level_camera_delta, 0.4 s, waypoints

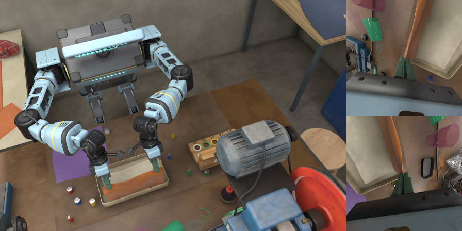R -271 1106 529, 15 91 -39, 33 -42 -85, 3. L -84 1102 600, 16 90 -40, -34 43 84, 2. Base. Camera 1239, -1 78 62, 100 1 0

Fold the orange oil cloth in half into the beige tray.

R501504499500500500502 L500505499500500500498 B500500500
